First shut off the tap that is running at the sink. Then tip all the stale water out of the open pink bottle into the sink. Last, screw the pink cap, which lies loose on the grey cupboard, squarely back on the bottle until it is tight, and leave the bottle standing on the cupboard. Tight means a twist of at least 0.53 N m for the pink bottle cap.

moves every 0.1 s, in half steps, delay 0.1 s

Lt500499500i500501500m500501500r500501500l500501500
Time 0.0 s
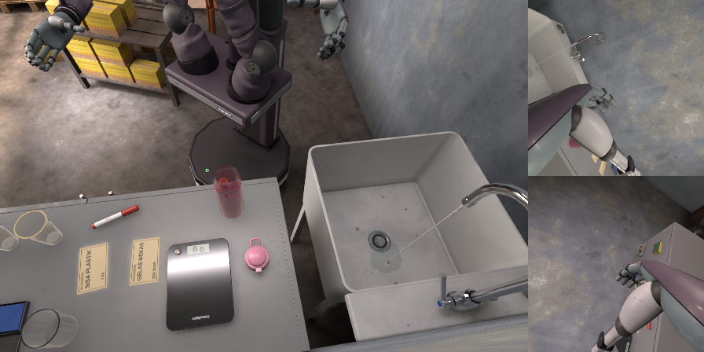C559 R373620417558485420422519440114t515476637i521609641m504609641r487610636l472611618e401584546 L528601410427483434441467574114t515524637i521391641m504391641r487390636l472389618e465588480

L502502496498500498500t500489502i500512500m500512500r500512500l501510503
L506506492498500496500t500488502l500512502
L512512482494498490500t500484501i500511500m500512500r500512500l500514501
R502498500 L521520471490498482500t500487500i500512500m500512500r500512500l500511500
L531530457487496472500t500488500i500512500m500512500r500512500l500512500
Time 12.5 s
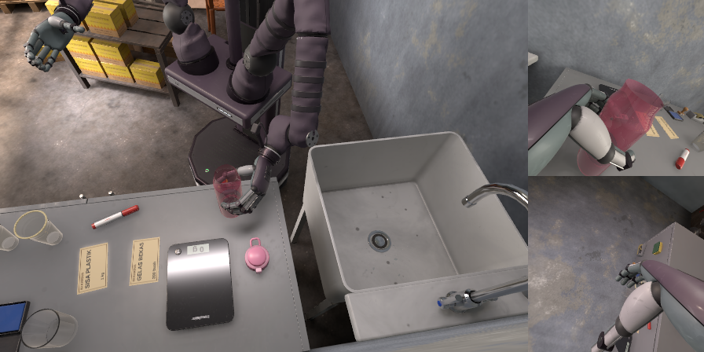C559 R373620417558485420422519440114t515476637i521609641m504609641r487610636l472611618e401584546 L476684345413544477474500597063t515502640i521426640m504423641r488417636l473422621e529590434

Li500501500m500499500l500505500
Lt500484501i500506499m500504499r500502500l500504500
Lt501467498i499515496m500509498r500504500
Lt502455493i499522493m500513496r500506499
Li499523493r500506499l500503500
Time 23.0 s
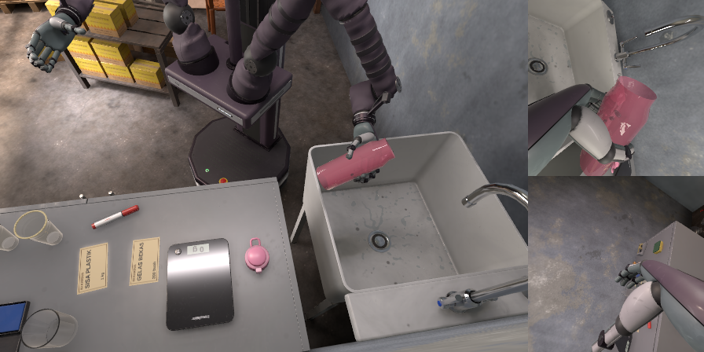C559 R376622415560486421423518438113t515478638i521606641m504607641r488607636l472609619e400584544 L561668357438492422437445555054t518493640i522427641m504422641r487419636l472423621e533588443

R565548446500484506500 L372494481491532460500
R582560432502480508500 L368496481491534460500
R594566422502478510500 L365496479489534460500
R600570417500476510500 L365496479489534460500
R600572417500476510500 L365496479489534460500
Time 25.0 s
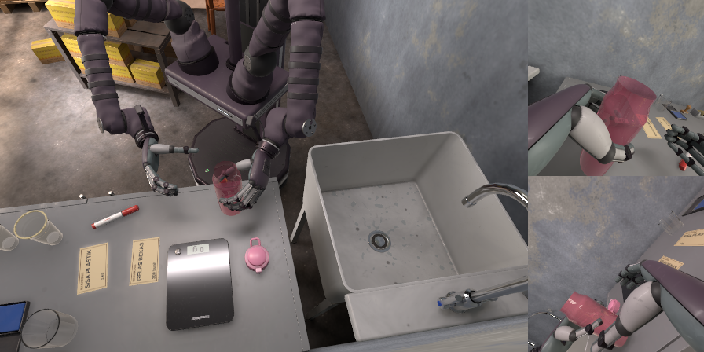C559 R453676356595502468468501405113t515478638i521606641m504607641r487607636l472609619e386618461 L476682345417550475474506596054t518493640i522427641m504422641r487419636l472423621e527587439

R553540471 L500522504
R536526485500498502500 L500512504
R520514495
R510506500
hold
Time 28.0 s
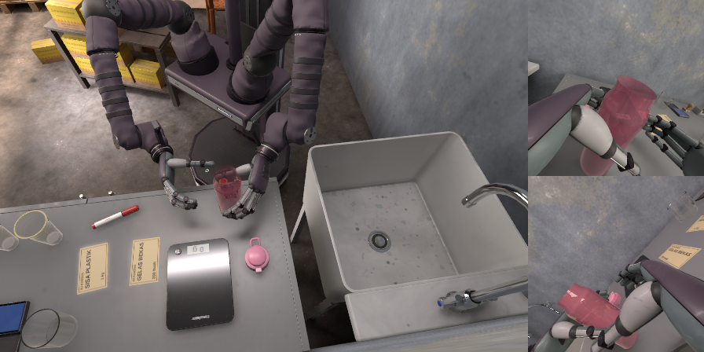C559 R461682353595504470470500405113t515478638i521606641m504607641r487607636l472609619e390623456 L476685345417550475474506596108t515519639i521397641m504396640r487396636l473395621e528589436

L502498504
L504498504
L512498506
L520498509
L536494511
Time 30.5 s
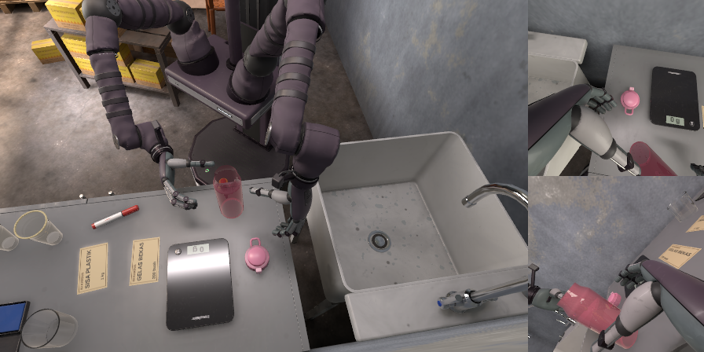C559 R461682353595504470470500405113t515478638i521606641m504607641r487607636l472609619e389623456 L504675326440577519445442561108t515519639i521397640m504396640r487396636l473396622e525594423

L483512466519474456500e477532441
L481512467515472456500
L481512467511472456500
L481514467505470456500
L481514467501470458500
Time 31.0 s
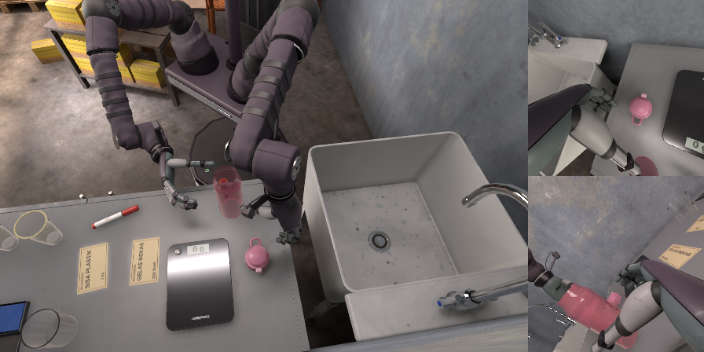C559 R461682353595504470470500405113t515478638i521606641m504607641r487607636l472609619e389623456 L502678319460590519421456542108t515519639i521396640m504396640r487396636l473396622e520600413

L481514467497470458500
L481514469495470458500
L483514470491468458500
L481516469487468460500
L483514472485472464500
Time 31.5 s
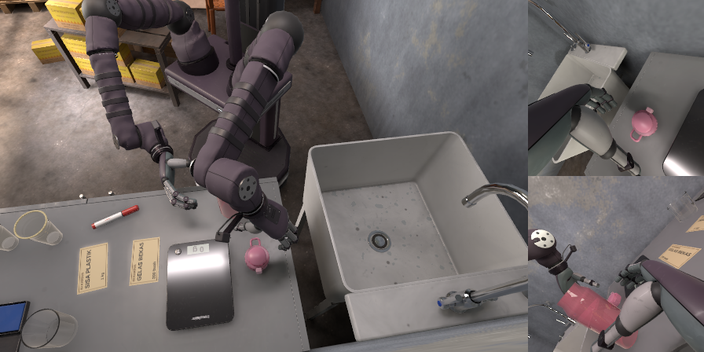C559 R461682353595504470470500405113t515478638i521606641m504607641r487607636l472609619e389623456 L500682312484598510405481525108t515519639i521396640m504396640r487396636l473396622e511606404

L485512478483476470500
L486508482485482476500
L490506490488486482500
L494502494
hold
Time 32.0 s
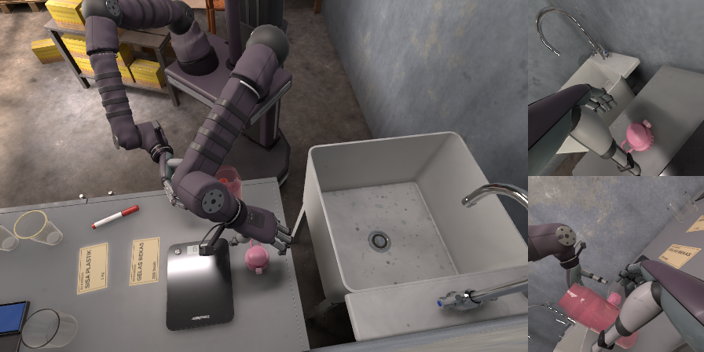C559 R461682353595504470470500405113t515478638i521606641m504607641r487607636l472609619e390623456 L499684307499600501401499513108t515519639i521396640m504396640r487396636l473396622e504609399

L500498500498498498500
L500498502
hold
hold
R508500500t500504501i500496500m500495500r500495500l500494502 L500508502t500495500i500506500m500505500r500505500l500501499
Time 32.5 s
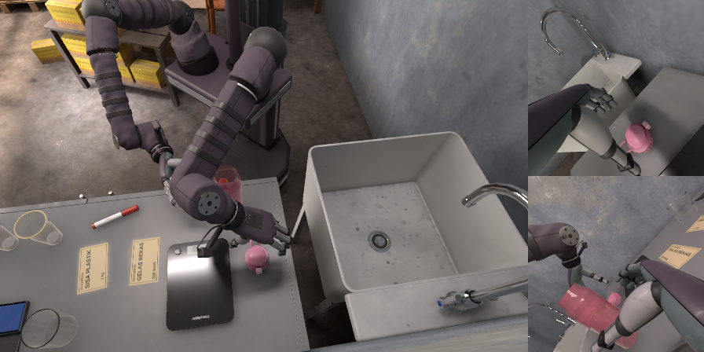C559 R461682353595504470470500405113t515478638i521606641m504607641r487607636l472609619e389623456 L499684307500600500401500512108t515519639i521396640m504396640r487396636l473396622e504610399

R518504496l501492501 L500520502l500502499
R538508489t500507501i500496500m500495500r500495500 L500544500t500495500i500506500m500505500r500505500
R558510483500502500500t500506500i500496500m500495500r500495500l500496500 L502564498t500494500i500506500m500505500r500505500l500500498
R579510476t500505500i500496500m500495500r500495500l500495500 L502580498i500506500m500505500r500505500l500503499
R593510472t500504500i500496500m500495500r500495500l500495500 L502584500t500496500i500506500m500505500r500505500l500504500e503530476
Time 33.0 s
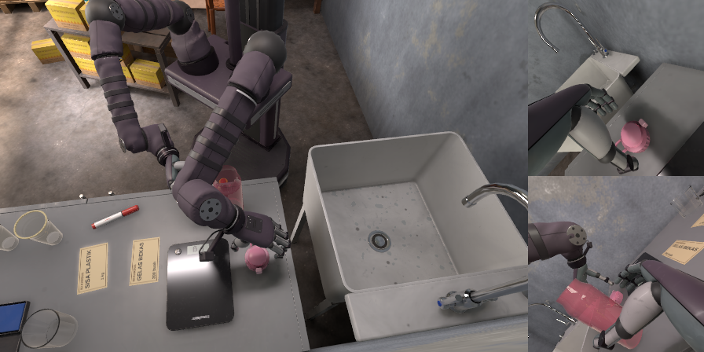C559 R468683350595504470470500405096t515488640i521599641m504598640r488598636l473598621e393625453 L499693306500600500401500512088t516509640i521407640m504405640r487405636l473400621e503612397

R595508472t500505500i500496500m500495500r500495500l500495500 L500574502t499496500i500506500m500505500r500505500l500505500
R591504474t500505500i500496500m500495500r500495500l500495500 L498562502t499496500i500506500m500505500r500505500l500504500
R575502478t500504500i500496500m500495500r500495500l500495500 L500544502t500496499i500505500m500505500r500505500l500504500
R558500483t500504500i500496500m500495500r500495500l500495500 L500530502t500496500i500505501m500505501r500505500l500504500
R538498489t500505500i500496500m500495500r500495500l500495500 Lt500495500i500505500m500505500r500505500l500504500
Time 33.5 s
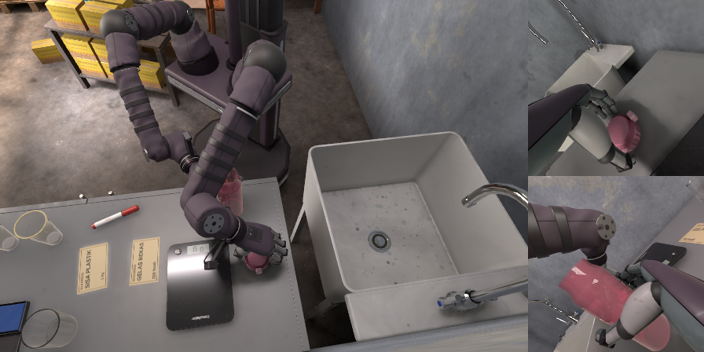C559 R485685345595504470470500405082t515495640i521593641m504590641r488590636l473590621e403630447 L499705306500600500401500512074t515503639i521416640m504413641r487413636l473407621e504616394

R524498495t500505500i500496500m500495500r500495500l500495500 Lt500495500i500505500m500505500r500505500l500504500
Rt500505500i500495500m500495500r500495500l500495500 Li500505500m500505500r500505500l500504500
Rt500504500i500495500m500495500r500495500l500495500 Lt500497500i500505500m500505500r500505500l500504500
Rt500503500i500495500m500495500r500495500l500495500 Lt500499500i501500500m500505500r500505500l500504500
Rt500503500i500495500m500495500r500495500l500495500 Lt500501500i500499500m500505500r500505500l500504500
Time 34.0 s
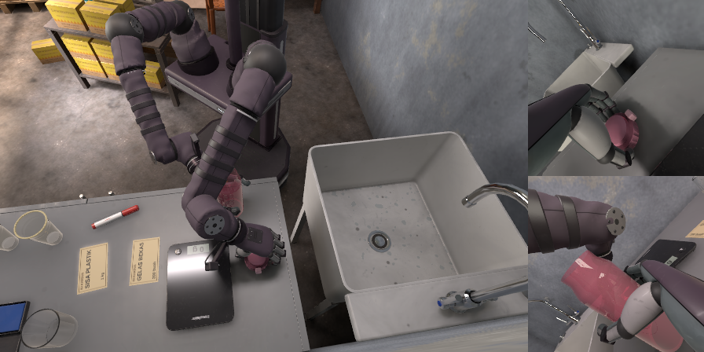C559 R488685344595504469469500405067t515502640i521585641m504582641r488582636l473581621e405631446 L499706306500600500401500512063t515499639i521421641m504421641r487421636l473414621e504617394

Rt500503500i500495500m500495500r500495500l500495500 Li500501500m500501500r500505500l499505500
R500498504t500503500i500495500m500495500r500495500l500495500 Lt500484500i499509499m500504499l499509500
Rt500498500i500495500m500495500r500495500l500501500 Lt501466497i499517497m500507498l500507500
Ri500495500m500495500r500495500l500501500 Lt502455492i499523494m501512497
Ri500495500m500495500r500495500 Lt502458492m501513496
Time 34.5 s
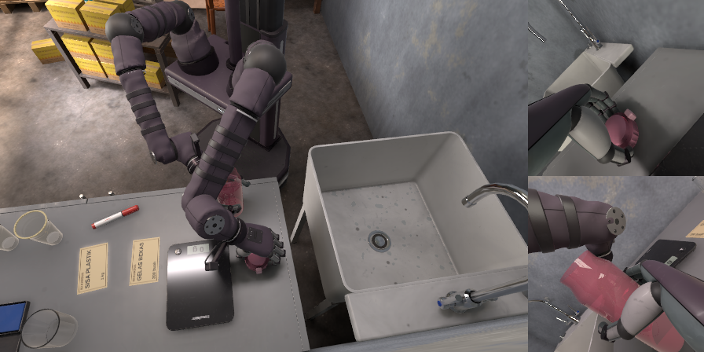C559 R488685344595504469469500405058t516502640i521577641m504573641r488574636l473579621e405631446 L499706306500600500401500512058t515495640i521422641m504421641r487426636l473424621e504617394

R500498502i500495500m500495500r500495500 Lt502457491i499527493m501516496r500503500l500503500
Ri500494500m500495500r500495500
Ri500494500m500495500r500495500 Lm500517495r501506498
Ri500494500m500495500r500495500
Ri500494500m500495500r500495500
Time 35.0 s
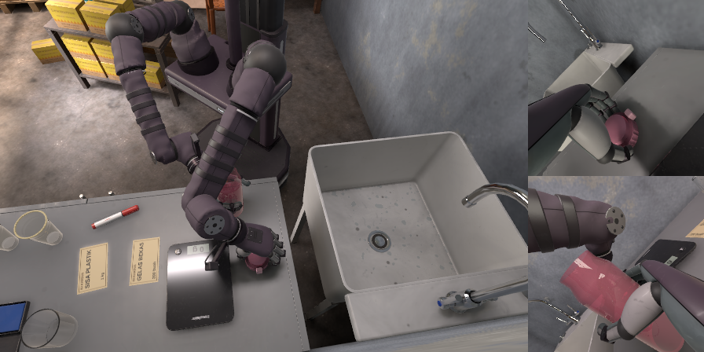C559 R488685344595504469469500405050t516502640i521568641m504565641r488566636l473579621e405631446 L499706306500600500401500512058t515495640i522423641m503421641r488428636l473427621e504616394

Ri500494500m500495500r500495500
Ri500494500m500495500r500500499
Ri500494500m500495500r500501500
Ri500499500m500495500 L500494504
R500500504m500495500e504498494 L500488504e500492498
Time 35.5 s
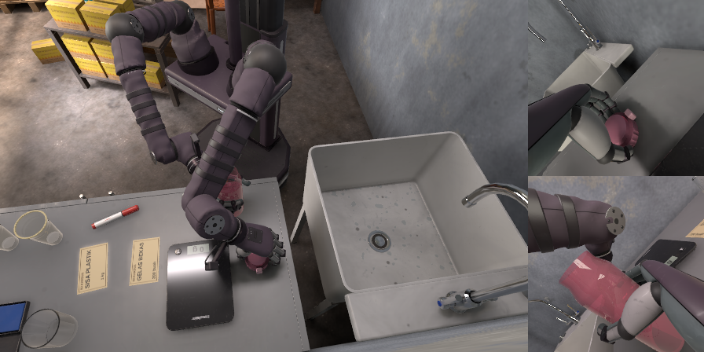C559 R488685344595504469469500405043t516501640i521561641m504557641r488565636l473579621e405631446 L499706306500600500401500512058t516495640i522423641m503421640r488428635l473427621e504616394

Rm500495500e504494492 L500476504e498482496
Rm500495500e504490488 L500464502e498470496
Rm500494499e504490484 L500456502e498462496
Rm500494499e504488484 L498450502e498456496
Rt500508500i500495498m500497498r500498499e504488484 L498446502e498452496
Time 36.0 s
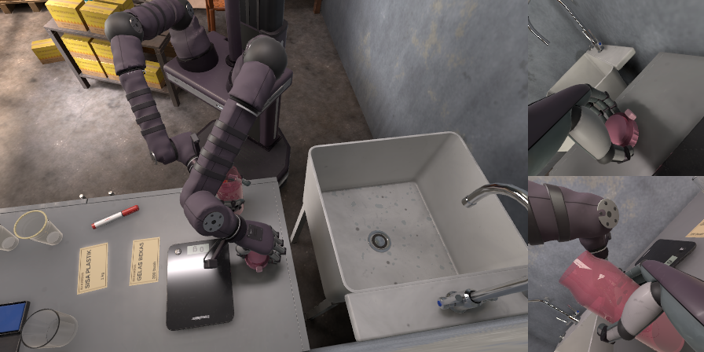C559 R488685344595504469469500405041t516501640i521562641m504552642r488565636l473579621e405629444 L499700306500600500401500512058t516495640i522423641m503421640r488428635l473427621e504610394

Rt500525498i499487495m500494496r500496499l500499500e506488484 L500444502e498450498
Rt501539494i499480492m500489494r500495498l500498500e506488484 L500446502e498452498
R500498502t502538492i498477491m501486493r500494498l500498500e506490486 L500450504t502457490m501516496r500503500e500454498
Rm501486492r501493498l500497500e504492488 L500456504e500462498
Rt501530494i499477491e504494490 L500464504e500470498
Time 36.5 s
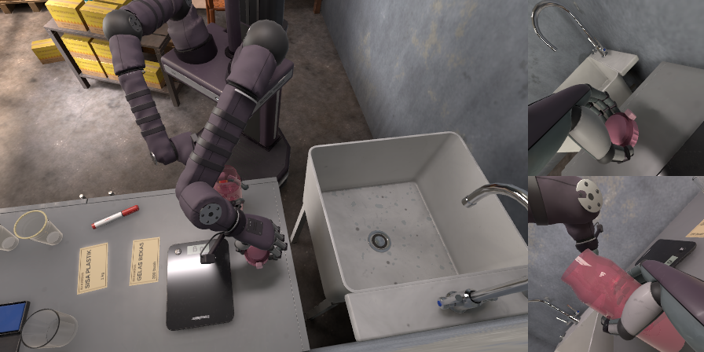C559 R488685344595504469469500405025t517516638i520560639m504551640r488562636l472577621e406626442 L499690306500600500401500512058t516494640i522422641m504421641r487428636l473427621e504601394

Rm500486493 L500474502e498480498
Lr501505499
hold
hold
hold
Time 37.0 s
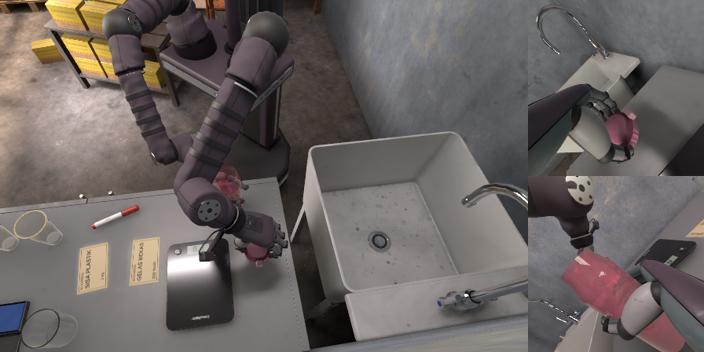C559 R488685344595504469469500405025t517516638i521560639m504551640r488562636l473577621e406625441 L499688306500600500401500512058t516494640i522422641m504421641r488428636l473427621e504598394

L500488504
L500478504
L500458504
L498438504
L496416510
